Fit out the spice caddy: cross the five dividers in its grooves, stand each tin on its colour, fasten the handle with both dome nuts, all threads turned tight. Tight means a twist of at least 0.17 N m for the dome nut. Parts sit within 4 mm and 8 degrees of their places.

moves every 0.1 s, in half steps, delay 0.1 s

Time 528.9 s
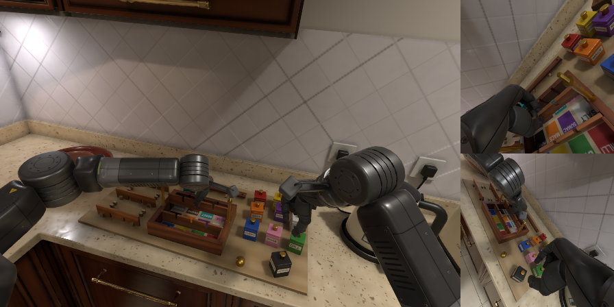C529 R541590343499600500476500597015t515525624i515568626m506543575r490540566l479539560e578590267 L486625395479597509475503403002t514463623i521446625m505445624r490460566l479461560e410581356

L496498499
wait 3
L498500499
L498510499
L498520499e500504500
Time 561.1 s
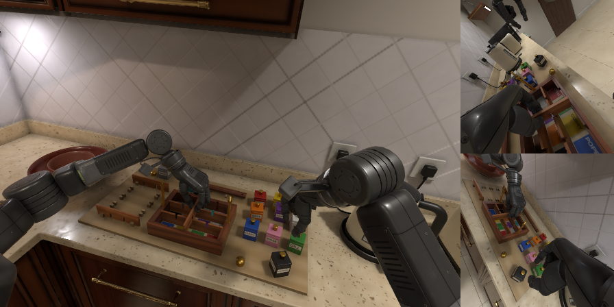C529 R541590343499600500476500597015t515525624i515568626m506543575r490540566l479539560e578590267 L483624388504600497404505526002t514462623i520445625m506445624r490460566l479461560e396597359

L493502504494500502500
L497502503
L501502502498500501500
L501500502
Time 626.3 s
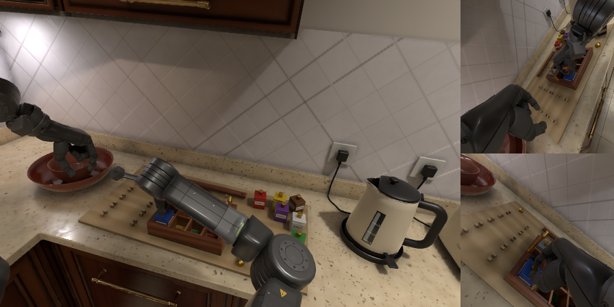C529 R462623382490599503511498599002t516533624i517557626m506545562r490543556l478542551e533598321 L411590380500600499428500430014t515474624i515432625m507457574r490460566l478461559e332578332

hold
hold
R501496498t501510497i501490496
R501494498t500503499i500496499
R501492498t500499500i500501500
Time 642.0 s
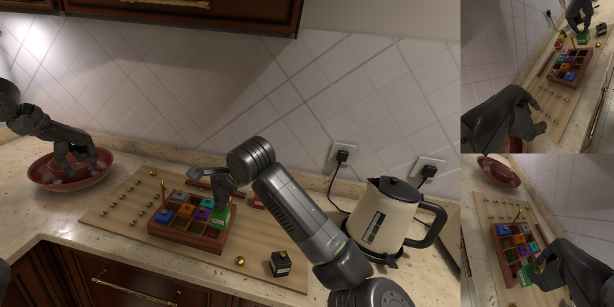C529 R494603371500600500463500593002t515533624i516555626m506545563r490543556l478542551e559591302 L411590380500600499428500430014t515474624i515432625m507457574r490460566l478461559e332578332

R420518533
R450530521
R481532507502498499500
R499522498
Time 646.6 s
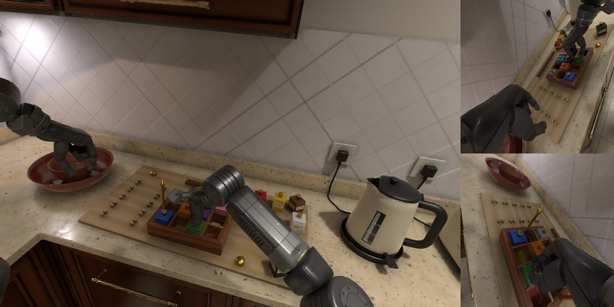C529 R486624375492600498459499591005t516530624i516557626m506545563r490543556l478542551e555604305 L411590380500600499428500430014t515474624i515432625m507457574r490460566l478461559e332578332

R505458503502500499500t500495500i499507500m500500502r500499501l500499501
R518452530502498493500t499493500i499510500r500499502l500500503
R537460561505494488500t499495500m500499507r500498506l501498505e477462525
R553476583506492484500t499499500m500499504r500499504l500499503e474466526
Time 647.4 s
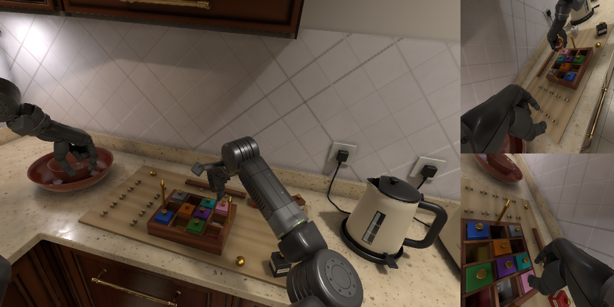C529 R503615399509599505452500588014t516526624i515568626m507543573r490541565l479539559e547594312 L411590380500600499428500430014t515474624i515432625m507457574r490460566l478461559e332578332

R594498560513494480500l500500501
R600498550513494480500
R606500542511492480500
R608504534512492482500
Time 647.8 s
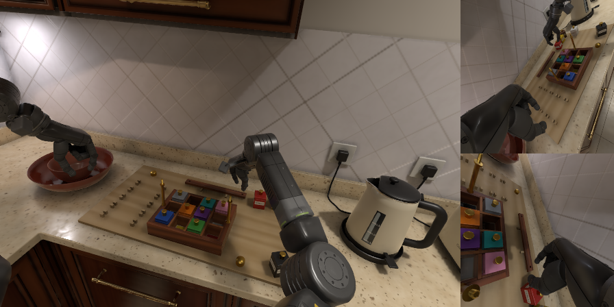C529 R524615411522597513447500585014t516526624i515568626m507543574r490541566l478539560e545592314 L411590380500600499428500430014t515474624i515432625m507457574r490460566l478461559e332578332

R601512523511492485500
R570526513508496490500
R532534504505498495500
R508526500
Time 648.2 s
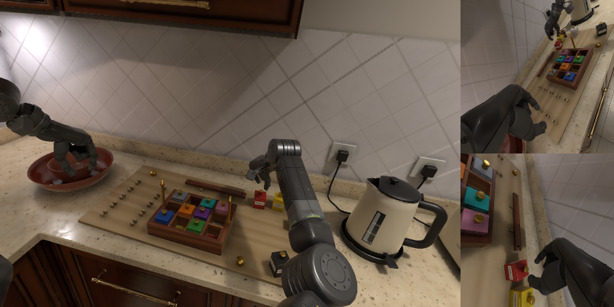C529 R538620415528594519444500583014t516526624i515568626m507543574r490541566l478539560e546594313 L411590380500600499428500430014t515474624i515432625m507457574r490460566l478461559e332578332

R503510497
hold
hold
hold
hold
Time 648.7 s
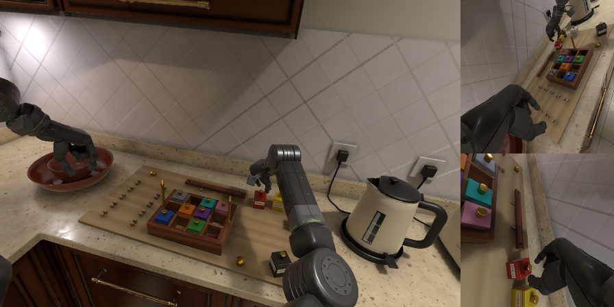C529 R539621415528594519444500583014t516526624i515568626m507543574r490541566l478539560e547595313 L411590380500600499428500430014t515474624i515432625m507457574r490460566l478461559e332578332

hold
R499498498
hold
R499498498
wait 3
R499512498t499504500i500494500
R499524498e502506501
R499526498i500494500
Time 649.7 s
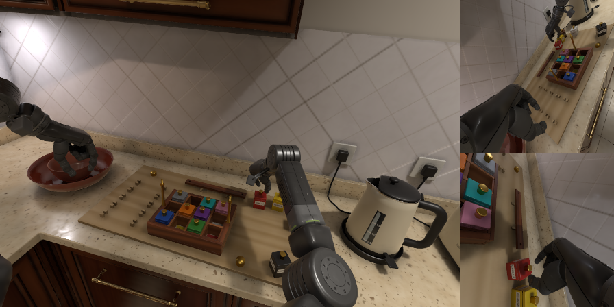C529 R538623415528594519444500583011t515528624i515565626m507543574r490541566l478539560e547596313 L411590380500600499428500430014t515474624i515432625m507457574r490460566l478461559e332578332

R501514498t500504500i501493500
R499506498i501494500
R501500498t500504500
Rt500504500i500499499
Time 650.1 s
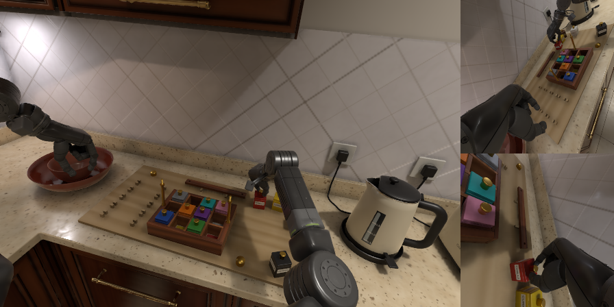C529 R538626416528594520444500583005t515532624i516559626m507543574r490541566l478539560e547597312 L411590380500600499428500430014t515474624i515432625m507457574r490460566l478461559e332578332

Rt500504499i501492498
Rt501509497i502486495m500500497r500500497l501500498
R501496498t501513496i503482494
R501476498m500500497r500500497l501500497
R497450497t501512496i502487495m500500497r500500497l501500497
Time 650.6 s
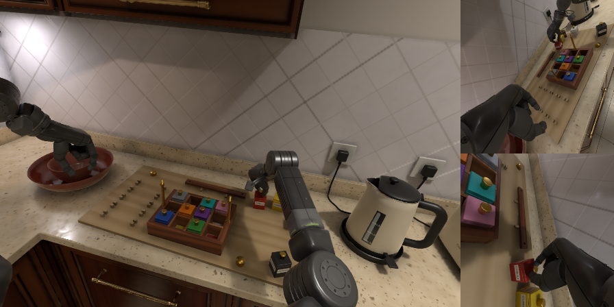C529 R538626415528594519444500583002t515533624i516556626m507544572r490540564l479539558e547596312 L411590380500600499428500430014t515474624i515432625m507457574r490460566l478461559e332578332

R481420497t501511497i502489497m500500497
R461408494500502500500t501506498i501494498m500500497r500500497l500500498
R430420494500504500500t501509498i501492498m500500497r500500497l500500498
R407448491499504498500t501510497i501490497m500500497l500500498
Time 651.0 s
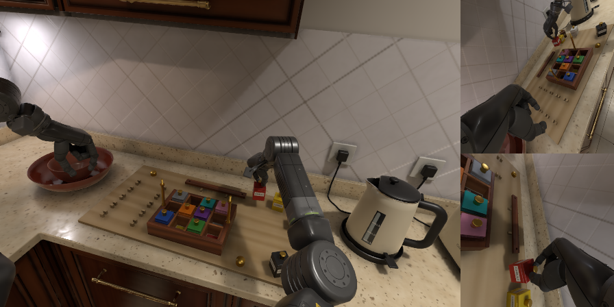C529 R533611415528594519445500584003t515532624i516556626m507544568r490540561l479539555e544588315 L411590380500600499428500430014t515474624i515432625m507457574r490460566l478461559e332578332

R391470485499504498500t502512496i502489496m500500497r500501497l500501498e476480512
R392476475500506500500t501513496i502487495m500500497
R399480452500506500500t502515496i503486495l500501499
R410484433501506502500t502515495m500501498r500501499l500501499
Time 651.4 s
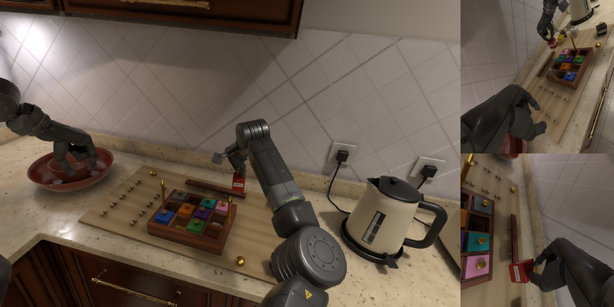C529 R511605412530594518448500585003t515532624i516556626m507544565r490541557l479540552e541585316 L411590380500600499428500430014t515474624i515432625m507457574r490460566l478461559e332578332

R432486412501506502500i502486495
R451490399498506501500r500501499l500501499
R475494389498506501500r499501499l500501499e545498467
R490498385498506501500e551498460
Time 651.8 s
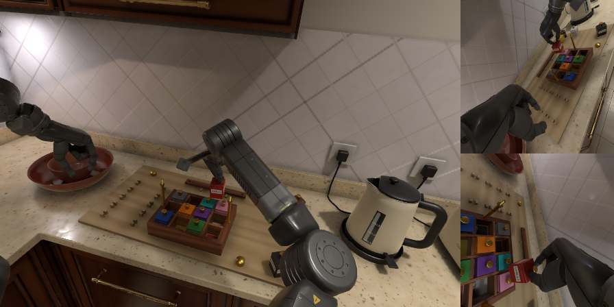C529 R498603394531594517451500587003t515533624i516556626m507545563r490542557l478541551e547586312 L411590380500600499428500430014t515474624i515432625m507457574r490460566l478461559e332578332

R501506386498506501500e551504458
R504514398498504501500e547510459
R505530433
R505536470
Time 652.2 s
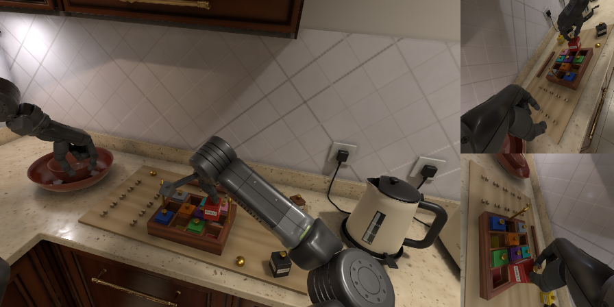C529 R497605373531594517455499589003t515533624i516556626m507545563r489542556l478542551e557587304 L411590380500600499428500430014t515474624i515432625m507457574r490460566l478461559e332578332

R502528493
hold
hold
hold
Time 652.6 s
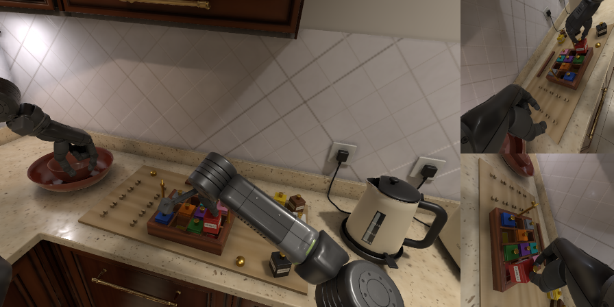C529 R498610371531594516455500589003t515533624i516556626m507545563r489542556l478542551e557589303 L411590380500600499428500430014t515474624i515432625m507457574r490460566l478461559e332578332

hold
hold
R502506501496506499500
R502512506491510496500
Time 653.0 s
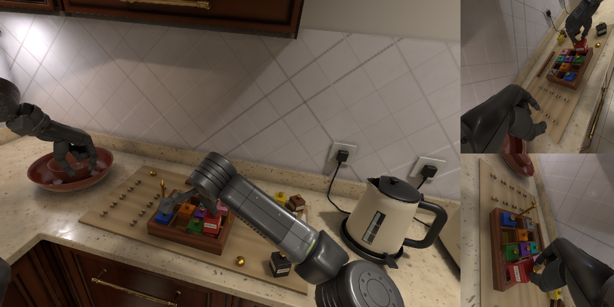C529 R498610371531594514456501590003t515533624i516556626m507545563r489542556l478542551e557589304 L411590380500600499428500430014t515474624i515432625m507457574r490460566l478461559e332578332

R500516506491510496500
R499514504493508498500
R499512502
R499508502
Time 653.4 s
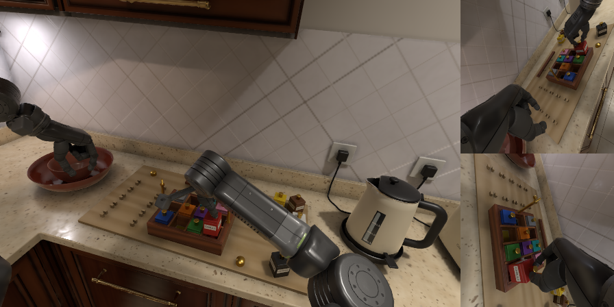C529 R498613373534594507461507592003t515533624i516556626m507545563r489542556l478542551e554589306 L411590380500600499428500430014t515474624i515432625m507457574r490460566l478461559e332578332

R500508500504500501500
R503510495509500504500
R507512488512500507500
R509510485512500507500
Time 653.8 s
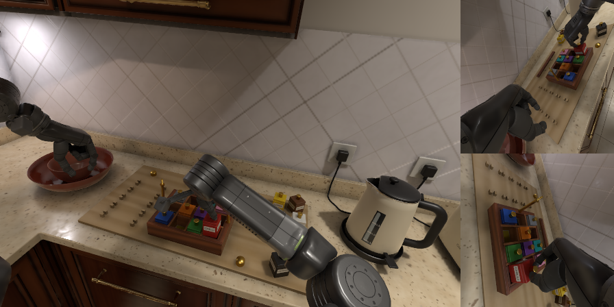C529 R497616373532594511461503592003t515533624i516556626m507545563r489542556l478542551e556592305 L411590380500600499428500430014t515474624i515432625m507457574r490460566l478461559e332578332

R508506490510500506500
R503500495
hold
hold
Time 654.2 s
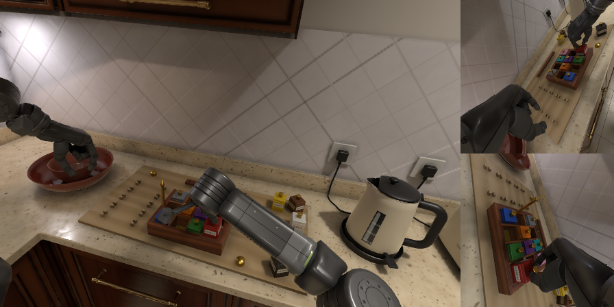C529 R498617372529594516461497592003t515533624i516556626m507545563r489542556l478542551e558594302 L411590380500600499428500430014t515474624i515432625m507457574r490460566l478461559e332578332

R499514498
R501530496
R503534495
R501524498
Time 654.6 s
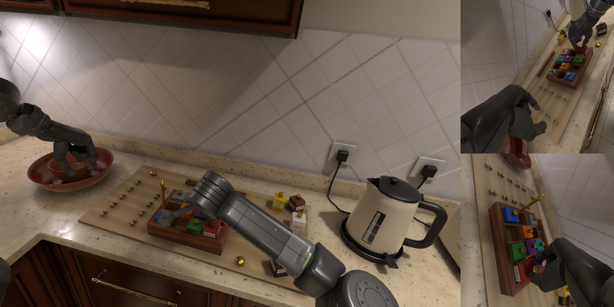C529 R498621372529594516461497592003t515533624i516556626m507545563r489542556l478542551e559597302 L411590380500600499428500430014t515474624i515432625m507457574r490460566l478461559e332578332

R501514498
hold
hold
hold
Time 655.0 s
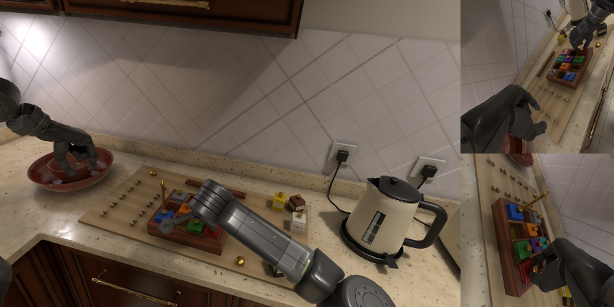C529 R498624372529594516461497592003t515533624i516556626m507545563r489542556l478542551e559598302 L411590380500600499428500430014t515474624i515432625m507457574r490460566l478461559e332578332

R501496498t501507498i501493498
Rt499500500i500499500
R501494498t500499500i500501500
R501490498t500498500i500501500
R501474498i500502500
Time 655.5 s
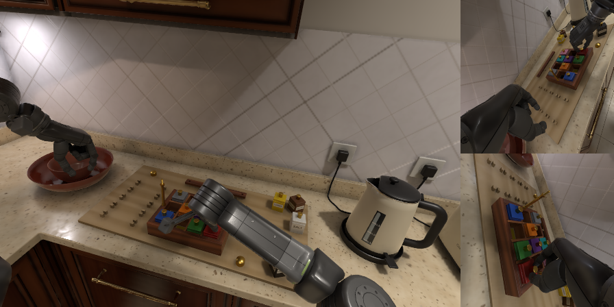C529 R498623372529594516461497592006t515530624i516558626m507545563r489542556l478542551e559597302 L411590380500600499428500430014t515474624i515432625m507457574r490460566l478461559e332578332

R501456498t500498500i499503500
R501438498t500493500i499510499m500498503r500500503l500499503e495462505
R504426499t500495500i499509499m500497505r500499504
R517414510498502501500t500498500m500499507r501497504l501498506
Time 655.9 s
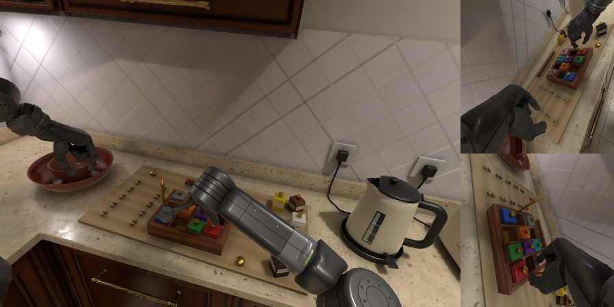C529 R499612372529594516461497592014t515525624i515566626m507543566r490542559l478541553e558591303 L411590380500600499428500430014t515474624i515432625m507457574r490460566l478461559e332578332

R535414524497502503500i500502500r500499505l501499503
R561438542497504505500m500500504r500500504l500500503
R583476555497506505500m500500502r500500504l500500502
R592508561497508505500m499500502r500500502
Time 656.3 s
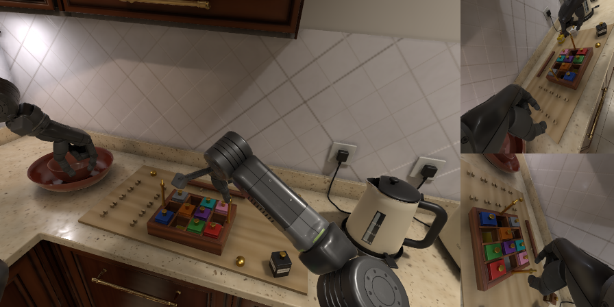C529 R509600380527595513463498593014t515526624i515568626m507542571r490541564l478540557e558586303 L411590380500600499428500430014t515474624i515432625m507457574r490460566l478461559e332578332

R593522562498508507500m499500502r500500502
R590528561498508507500l501500501
R589528562498506507500m500501502r500500501e497508505
R589530562499506504500
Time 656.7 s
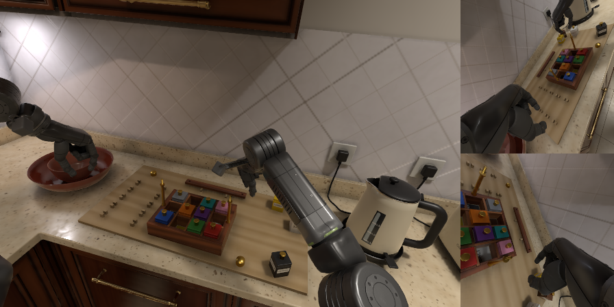C529 R527606393523597508468499595014t515526624i515568626m506542573r490541566l479540559e558589303 L411590380500600499428500430014t515474624i515432625m507457574r490460566l478461559e332578332

R589530562499506504500l500499501
R589530562500508506500
R587530562498508507500
R579532556499506504500
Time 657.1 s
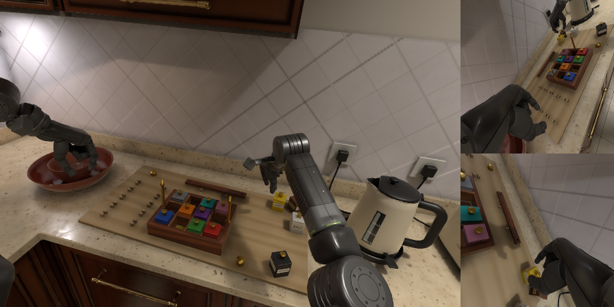C529 R545612406519598505473500596014t515526624i515568626m506543574r490540566l478539560e553590308 L411590380500600500428500430014t515474624i515432625m507457574r490460566l478461559e332578332

R571532552499506504500
R550538534
R525542518
R507532504
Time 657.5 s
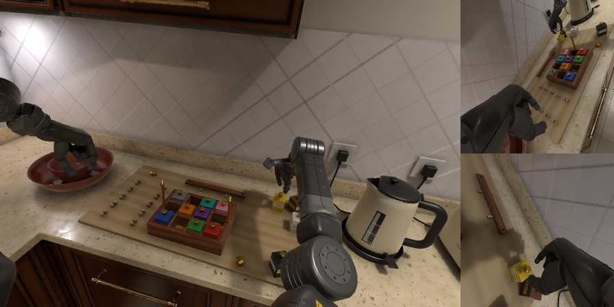C529 R556620413517599503476501597014t515526624i515568626m506543574r490540566l478539560e545590314 L411590380500600499428500430014t515474624i515432625m507457574r490460566l478461559e332578332

R502512499
hold
hold
hold
R499510498t500504500i500496500
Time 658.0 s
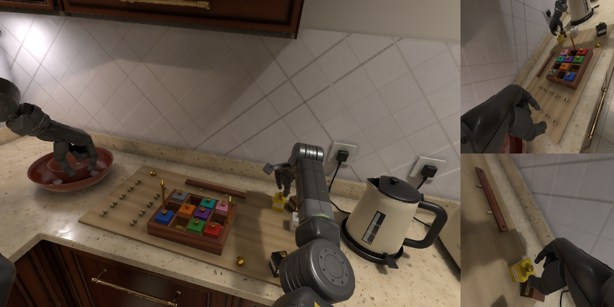C529 R556622414517598504476500597014t515526624i515568626m506543574r490540566l478539560e545591314 L411590380500600499428500430014t515474624i515432625m507457574r490460566l478461559e332579332

R499518498t500505500i500494500
R501520498
R501512498t500504500i500494500
R499506496t500504500i501494500
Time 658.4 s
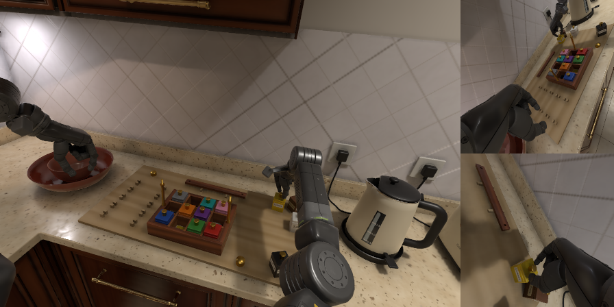C529 R556626414517598504476500597007t515531624i515563626m506543574r490540566l478539560e545593314 L411590380500600499428500430014t515474624i515432625m507457574r490460566l478461559e332579332

Rt500504500i501494500
Rt500504500i501493500
Rt501503499i501495498
R501502498t501508497i502490496m500500498r500500498l501501498
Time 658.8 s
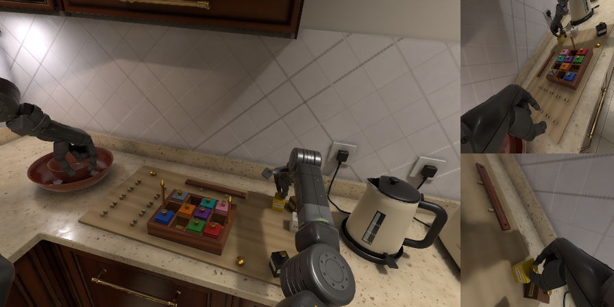C529 R556626414517598505476500597003t515533625i516559627m506543574r490540566l478539560e546593314 L411590380500600499428500430014t515474624i515432625m507457574r490460566l478461559e332579332

R501498498t502514495i503485494m500500497r500500497
R501478496m500500497l501501497
R497454497t501514496i502486495m500500497r500500497
R484424496m500500497r500500497l500500498
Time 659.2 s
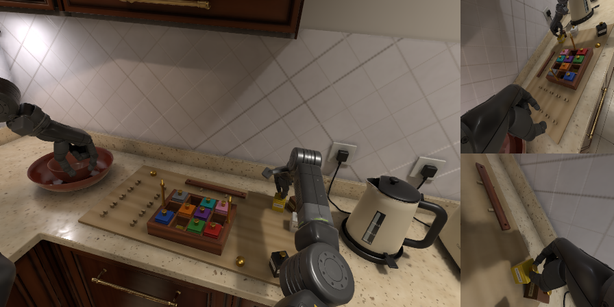C529 R556624414517598504476500597002t515534624i517557626m506544571r490540563l479540557e545591314 L411590380500600499428500430014t515474624i515432625m507457574r490460566l478461559e332579332

R465412495m500500497l500500498
R436420492500498500500m500500497r500500497l500500498e490460501
R412446488
R397468486500496500500m500500497r500501497l500501498
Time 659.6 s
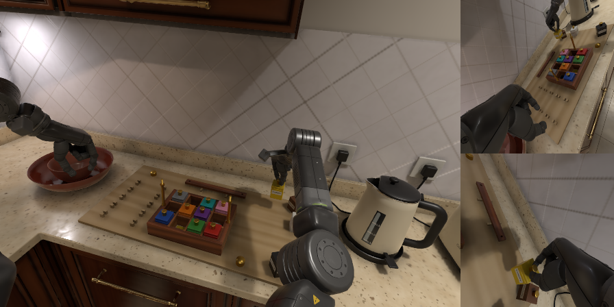C529 R547609413517598504475500597001t515534624i517557625m506544568r490540560l479540554e543584314 L411590380500600499428500430014t515474624i515432625m507457574r490460566l478461559e332578332

R395480484500496500500
R391484479t502514496m500500497r500501498l500501498
R392484473500496500500
R396486465e496500501
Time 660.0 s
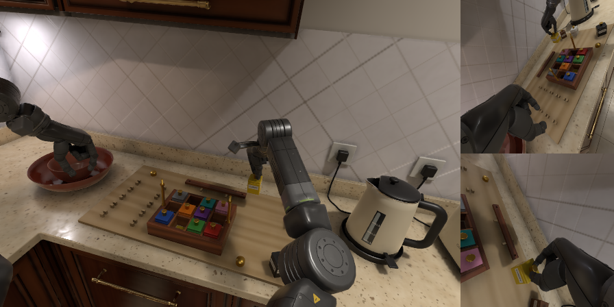C529 R525605410517598505473500596001t515534624i517557625m506544565r490541557l478541552e543585315 L411590380500600499428500430014t515474624i515432625m507457574r490460566l478461559e332578332

R399488460501496502500m500501498r500501499l500501499e495494503
R401490454499496502500
R403492445499496502500
R408494439500496500500
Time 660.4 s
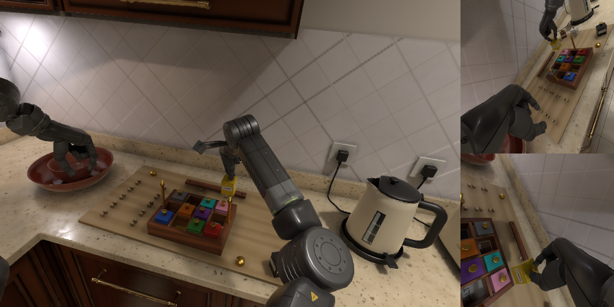C529 R504603402517598505471500596002t515534624i517557625m506545562r490542556l478542551e542585315 L411590380500600499428500430014t515474624i515432625m507457574r490460566l478461559e332578332

R410494435500496500500
R413496430498496501500
R419498426498496501500e493494504
R423506427e493496504
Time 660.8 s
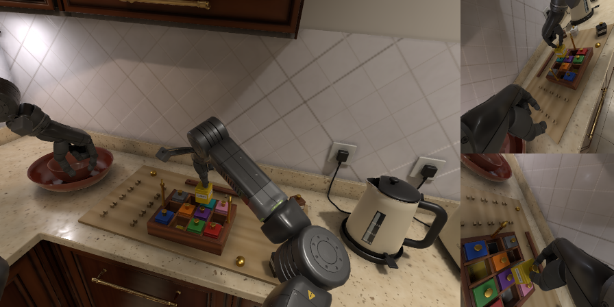C529 R486603389517598506468500595002t515534624i517557625m506545562r490542556l478542551e541584316 L411590380500600499428500430014t515474624i515432625m507457574r490460566l478461559e332578332

R433518435500498500500e489502507
R458530457e493514506
R482536480e501520502
R499522496t503514495i502487495r499501499e504514499
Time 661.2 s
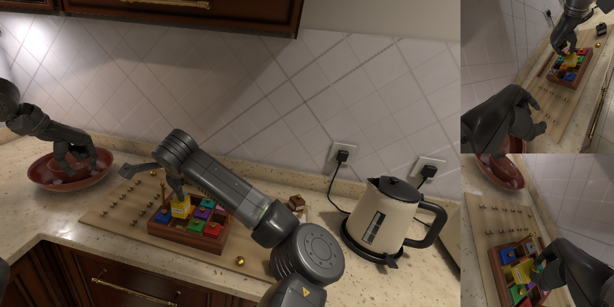C529 R474607378517598506467500594002t515534624i517557625m506545562r490542556l478542551e540586317 L411590380500600499428500430014t515474624i515432625m507457574r490460566l478461559e332578332

R501508498499498502500
hold
R501496498
hold
